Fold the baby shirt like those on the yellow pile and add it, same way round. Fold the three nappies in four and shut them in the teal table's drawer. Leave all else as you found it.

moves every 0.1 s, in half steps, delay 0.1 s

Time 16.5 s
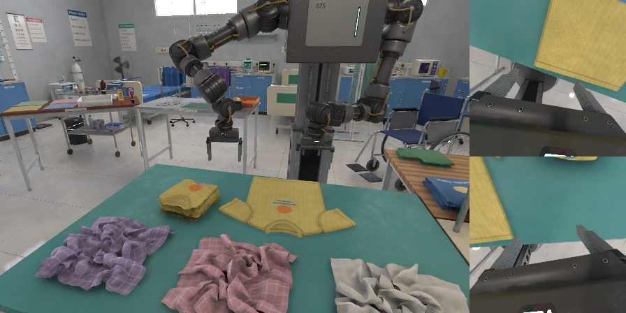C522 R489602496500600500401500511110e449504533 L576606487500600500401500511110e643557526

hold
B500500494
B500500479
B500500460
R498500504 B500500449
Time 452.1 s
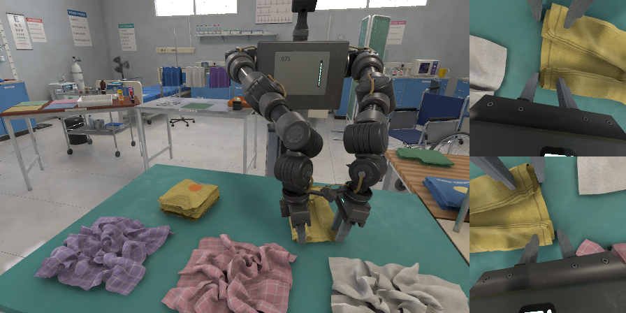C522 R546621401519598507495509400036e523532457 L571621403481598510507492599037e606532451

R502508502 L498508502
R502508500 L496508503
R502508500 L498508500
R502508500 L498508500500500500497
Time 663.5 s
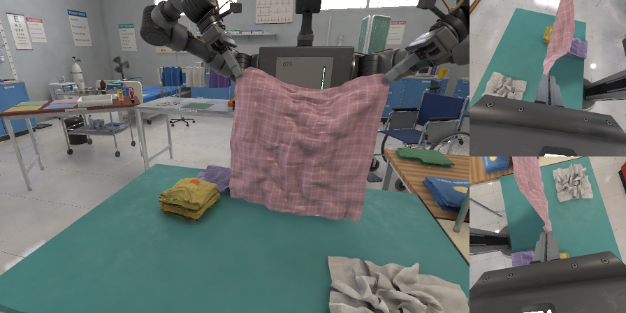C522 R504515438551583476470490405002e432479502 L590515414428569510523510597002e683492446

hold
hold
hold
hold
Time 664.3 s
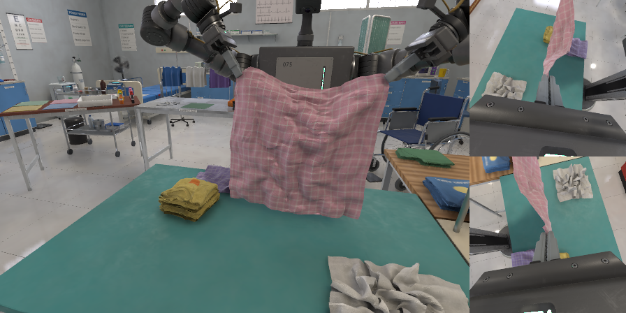C522 R504515438551583476470490405002e432479502 L590515414428569510523510597002e683492446

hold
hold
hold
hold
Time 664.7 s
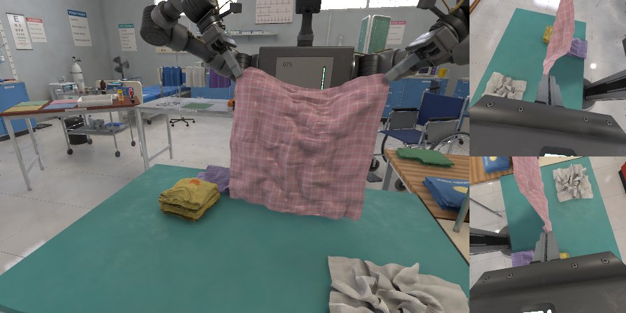C522 R504515438551583476470490405002e432479502 L590515414428569510523510597002e683492446

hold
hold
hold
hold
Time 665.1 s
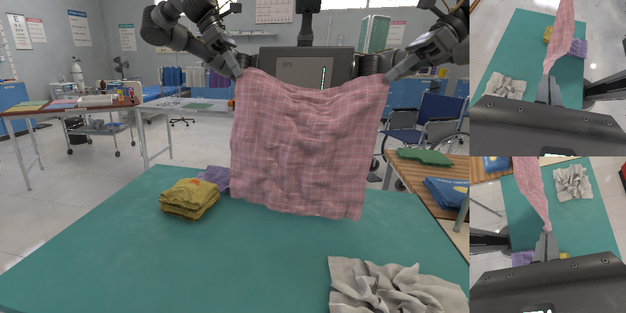C522 R504515438551583476470490405002e432479502 L590515414428569510523510597002e683492446

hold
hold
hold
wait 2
R502502518503500497500 L506502515504500499500
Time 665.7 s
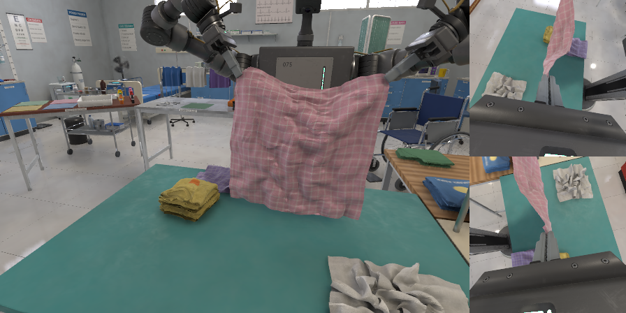C522 R504515438551583476470490405002e432479502 L590515414428569510523510597002e683492446

R507504535505498497500 L514502531506502499500
R512506555508498498500 L523504552507502496500e535498524
R518506570510496498500 L529504567509504496500e541494531
R521506583514496497500 L535508580513506495500e546500534
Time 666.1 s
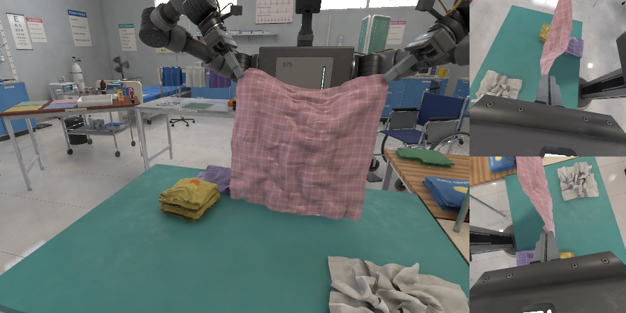C522 R505516445552583479471494404002e431480504 L593516420430570513524506597002e686493448

R523508593516496496500 L539510587515506494500
R522510596516496496500 L540510593515506494500
R523510597517494496500 L540510593515508494500
R523510597517494494500e480512534 L540510593515508494500
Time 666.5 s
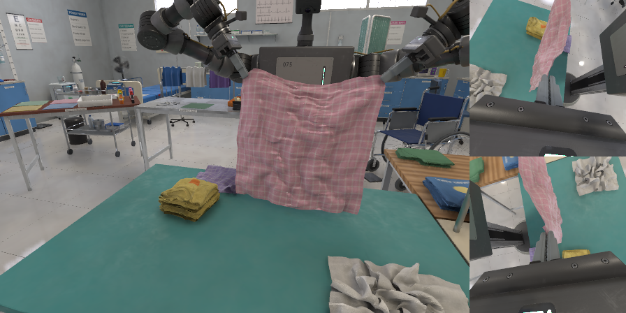C522 R509518461554583487473502404002e427482509 L600518436432571521527497596002e695494454

R522510596515494494500 L539510589515508494500
R522508585513494495500 L535508582513506495500
R517506576514496497500 L531506573511506495500
R513506559512496497500 L524506556509504496500
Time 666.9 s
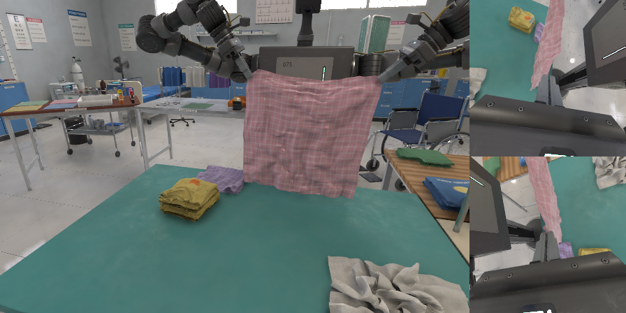C522 R513520478557582496477512403002e423485515 L607520452436571530531488594002e702497460

R511504543508498498500 L518504539508504498500
R506502523 L510502522
hold
hold
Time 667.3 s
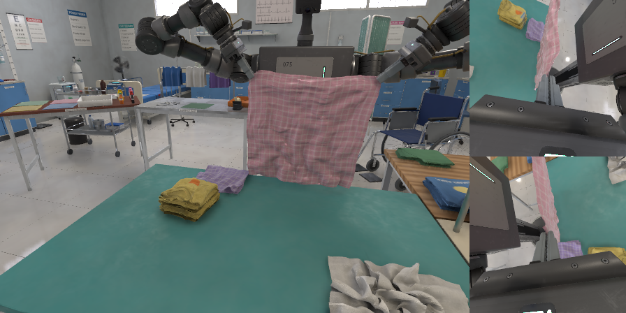C522 R515520486558582500478516404002e422486517 L610520459437570534533484593002e706499464

hold
hold
hold
hold
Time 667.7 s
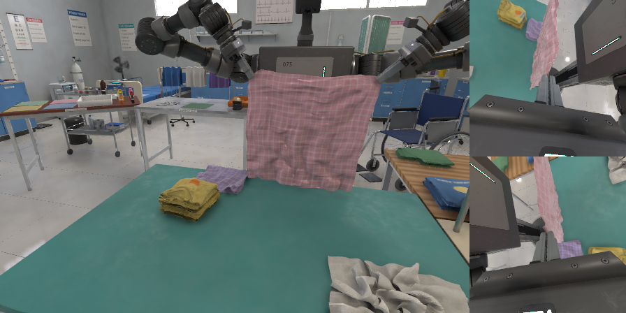C522 R515520486558582501478516404002e421486518 L610520459437570534533484593002e706499464

R500500500
hold
hold
hold
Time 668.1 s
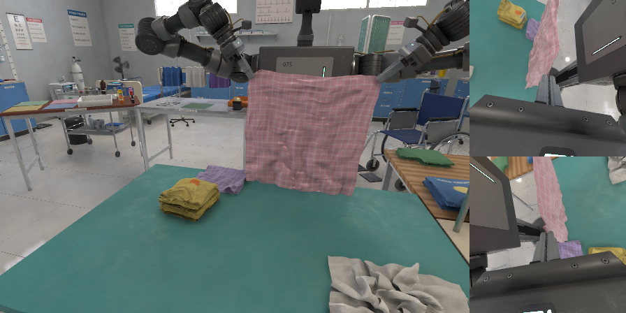C522 R515520486558582501478516404002e422486518 L610520459437570534533484593002e706499464

hold
hold
hold
hold
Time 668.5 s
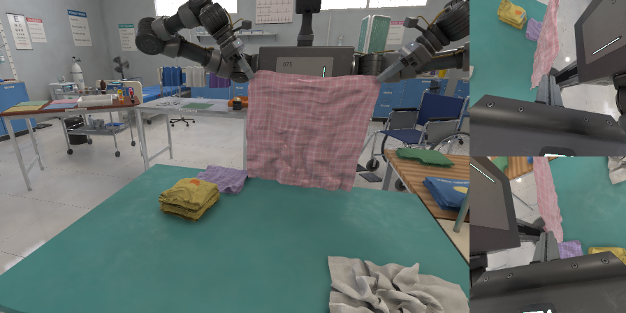C522 R515520486558582501478516404002e421486518 L610520459437570534533484593002e706499464

hold
hold
hold
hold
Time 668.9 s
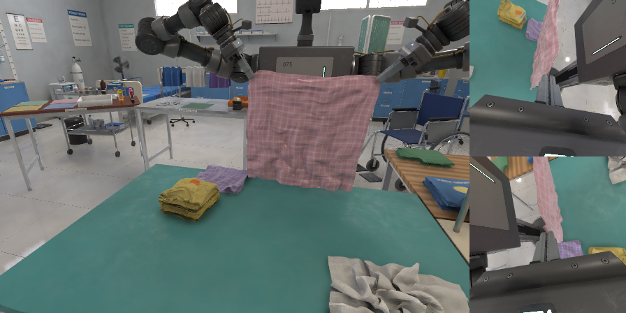C522 R515520486558582501478516404002e421486518 L610520459437570534533484593002e706499464

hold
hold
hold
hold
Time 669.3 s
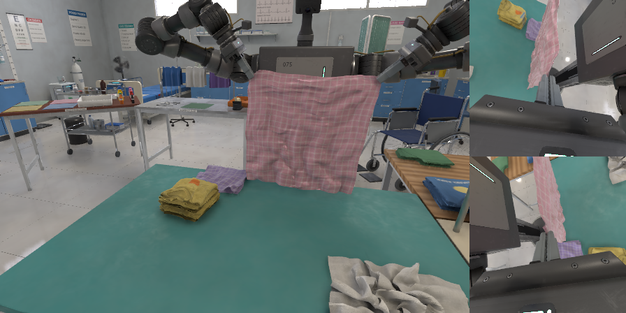C522 R515520486558582501478516404002e421486518 L610520459437570534533484593002e706499464

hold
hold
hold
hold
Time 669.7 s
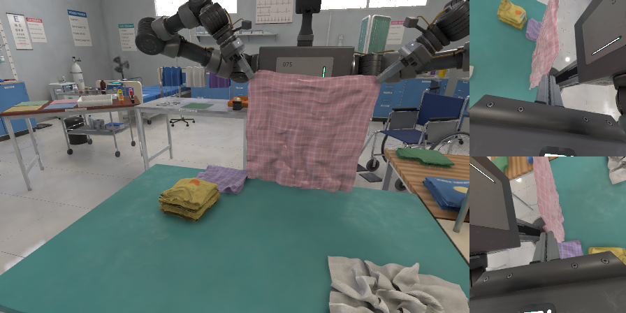C522 R515520486558582501478516404002e421486518 L610520459437570534533484593002e706499464

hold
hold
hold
E500504
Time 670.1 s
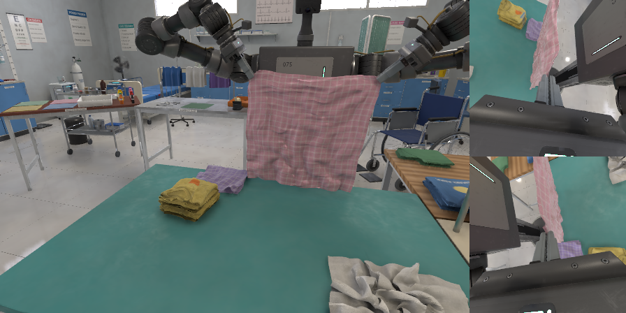C522 R515520486558582501478516404002e421486518 L610520459437570534533484593002e706499464

E500518
E500533
E500538
hold
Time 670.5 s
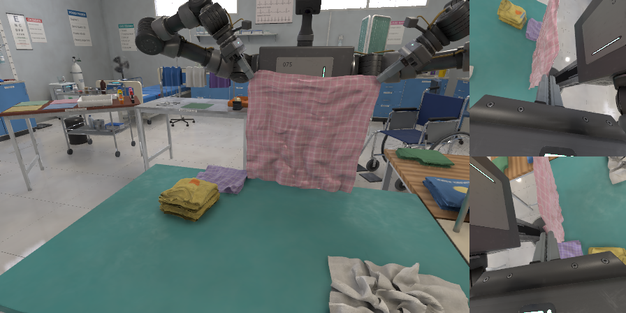C522 R515520486558582501478516404002e421486518 L610520459437570534533484593002e706499464

hold
hold
hold
hold
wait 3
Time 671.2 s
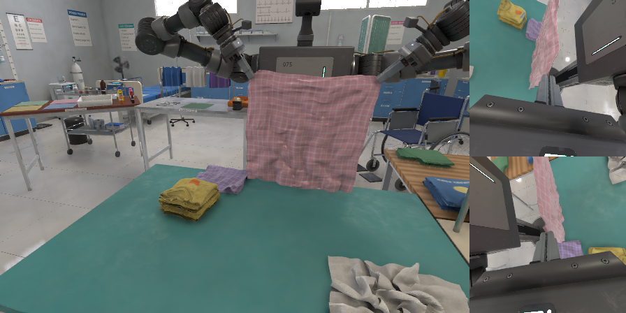C522 R515520486558582501478516404002e421486518 L610520459437570534533484593002e706499464

hold
R500502500 L500502500
R499508496 L499508496498500499500
R498518490497500503500 L498518490496498499500
R496528484495502505500 L496528484493498498500
R495536479493502506500 L495536479491496498500
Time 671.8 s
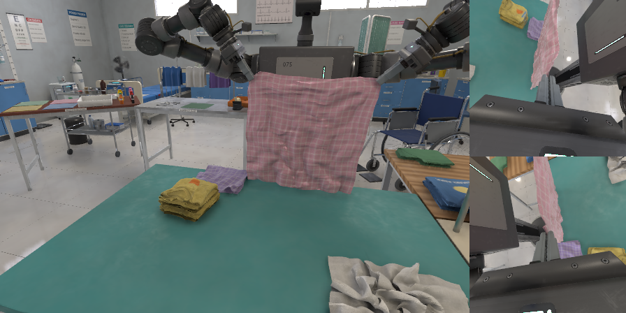C522 R515522485557582500478515404002e421487517 L609522458438571532532486594002e706499464

R494540475491502506500 L494540475489496499500
R491542473491502506500 L493542473489496499500e500506498
R490540469492504508500 L492542469489496497500
R489540466492504508500 L491540465488496495500
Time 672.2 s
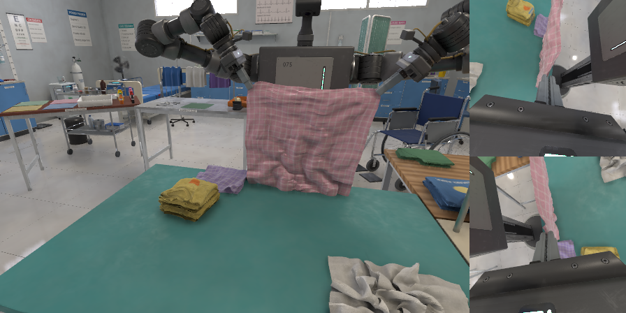C522 R513530480554584495476509403002e422489515 L608530453438574526530491595002e706501463

R488540460492504508500e506504482 L488540460488496495500
R487542456491504506500 L488542453488496495500
R485544450491504506500 L485544450488496493500
R485544448489502507500 L487544448487496491500
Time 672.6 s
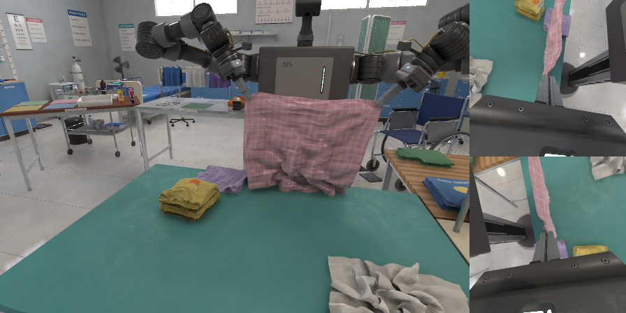C522 R511538472550586489474503404002e423490511 L606538446440577520528497596002e703502460

R484544444490502509500 L484542444485496489500
R483542442490504509500 L483542442485496491500
R483542440492504508500 L483544440485496491500
R483542440491504506500 L485542442487496491500
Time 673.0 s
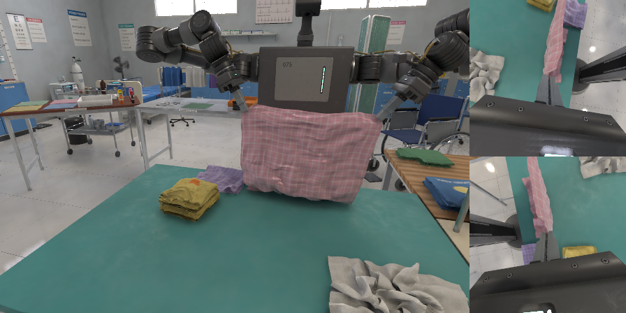C522 R508546462545588483472496404002e424494506 L603546435444582511526504597002e698503454

R483542440491504506500 L485542440487496489500
R480542439489504507500 L482542438485496489500
R480542437489504507500e511516477 L482542436485496489500e464502472
R479544435490502509500 L483544432485496489500e464502472
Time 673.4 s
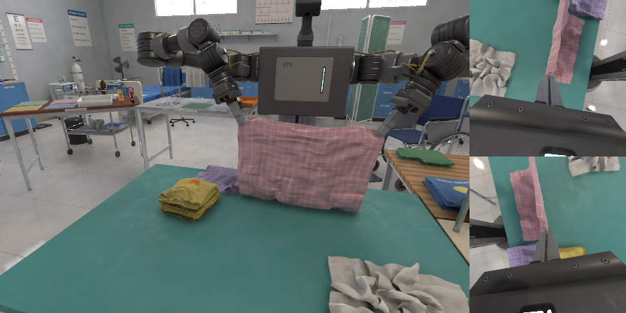C522 R505554450541588477471489405002e426498501 L600554424449586503524510596002e691504448

R480542431490504509500 L482542430485496489500
R480542431490504509500 L482542430485496489500
R480540429489504507500 L480540431485496489500
R479538431489504507500 L481540433485494491500
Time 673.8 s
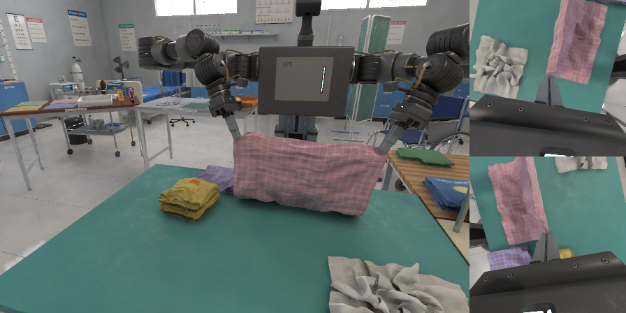C522 R502562437536589472470482406002e428502496 L596562411455589495523518596002e683505443

R481536433489504507500 L481536433485496491500
R481534435491504506500 L483534434485496491500
R481532435491502506500 L483532432487496491500
R479530433491502506500 L483532432488496493500
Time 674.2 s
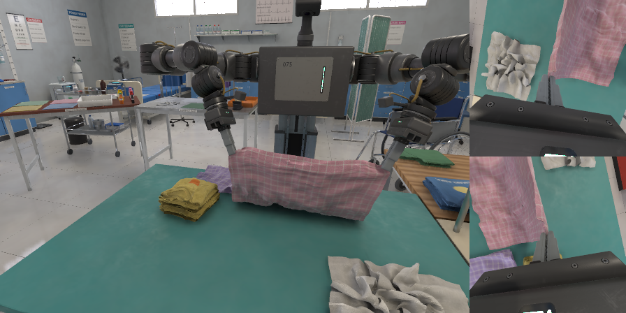C522 R498569425532588466469476408002e431506491 L593569399460591486522524594002e675507438

R480530429491504506500e520508474 L480532429487496491500
R479530427491504506500e524508471 L481530426485496491500e448504480
R479528427492504508500 L481528426485496491500e448500482
R478526429492502508500 L482526430486496493500
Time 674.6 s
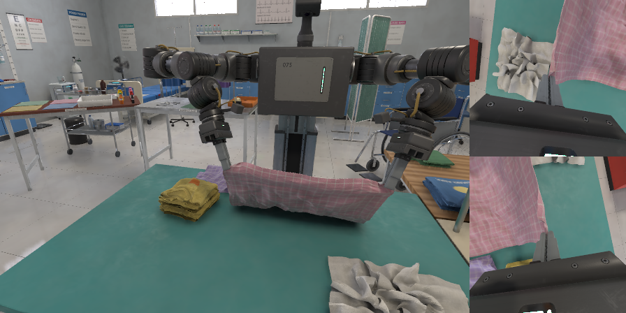C522 R494575412528588461469470410002e435509486 L589575385466591478522530593002e665509434

R482524436491502506500 L484526438488496495500
R484520446493504506500 L486522446490496494500
R488514460495504505500 L490514459493498496500
R492506475497502505500 L494508475
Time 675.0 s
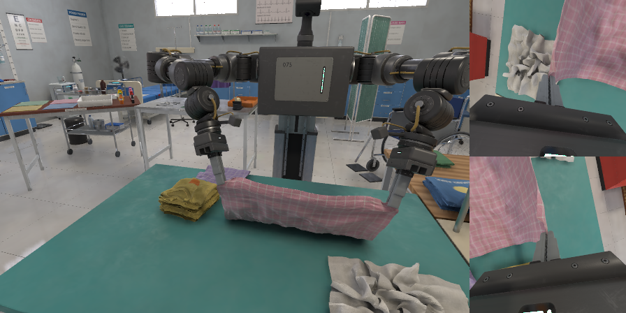C522 R491580400524587457469465412002e440512481 L586580374469591472521535591002e656510431

R500500498499500504500 L501502498
R505496519503500503500 L507498521501500498500
R511492545507500502500 L513492544505500497500
R515488560509500502500 L518488562507500496500
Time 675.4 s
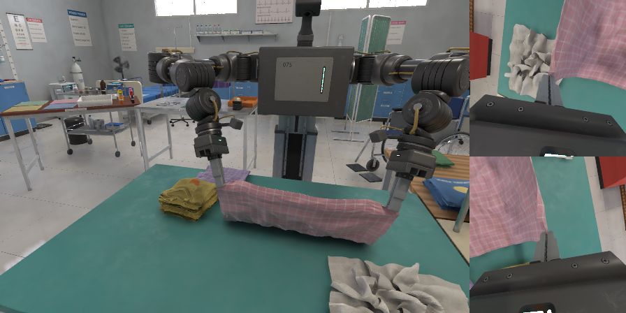C522 R491580400522588457469465412002e441512479 L586580374471591471522536591002e654511431

R518486572510500499500 L520486571510500498500
R521486573512500499500 L522486573510502498500
R519488565510500499500 L521488565510502498500
R515492550508498500500e492482510 L515492552507502496500
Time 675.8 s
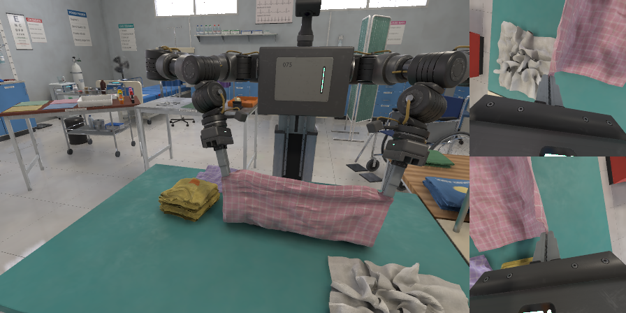C522 R495578413522590463469470410002e438510482 L589578387472593476523530593002e661510432

R508496531e494486508 L510494531505500497500
Re499494502
hold
hold
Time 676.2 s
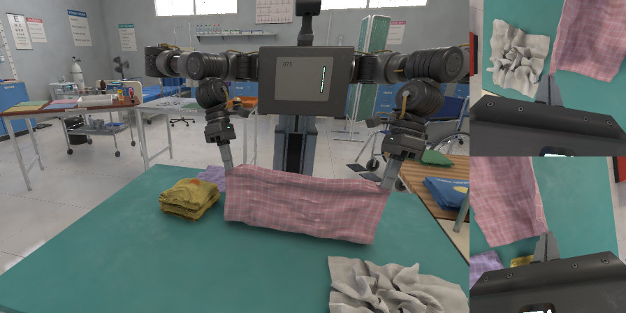C522 R496577418522591465470473409002e437508484 L591577392473594479523527593002e663508433

L500500500
hold
R502500508 L502502510
R505502521500500502500 L503504522
R509508537 L507508537
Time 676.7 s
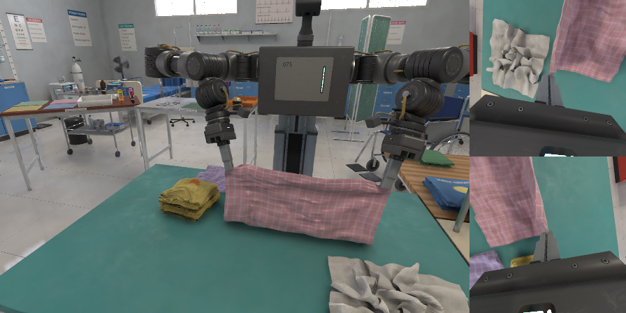C522 R496577418522591466470473408002e437508484 L591577392473594479523527593002e664509433

R512512548499502504500 L508512549498500500500
R515516558 L513516561e534506512
R518520564499502504500 L513520567496500501500
R519522565499500504500 L513522567
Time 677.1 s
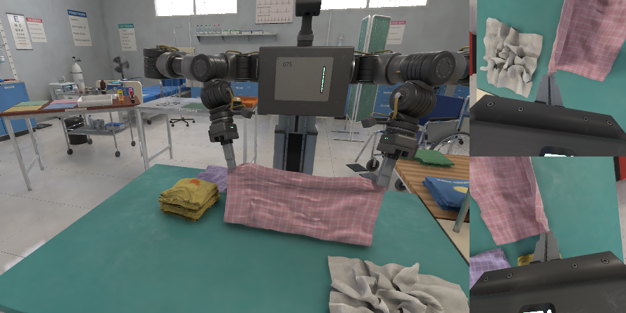C522 R499579427520591465470472409002e435509486 L592580400473594478523528593002e668510435

R518526564497500505500 L510526564496500501500
R517528560497500503500e497510503 L511528559
R516532556497502503500e501508498 L510532557497500503500
R514534554495502503500 L512534555495500503500
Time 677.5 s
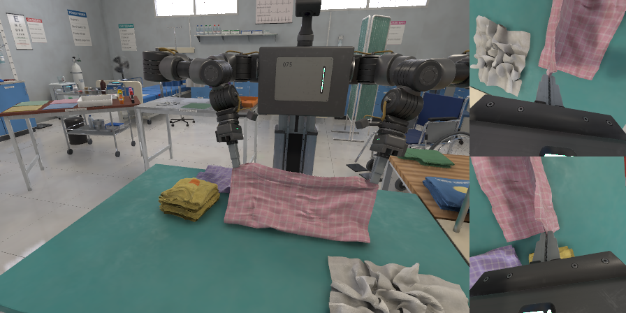C522 R502584438518591463471469409002e434511487 L595584412473593476523530593002e673513437

R516540554495502503500 L512540555492498502500
R515544552493500506500 L511544553492498502500
R513548550493502506500 L509550551492500502500
R511550545493502506500e523532476 L509550545492500502500
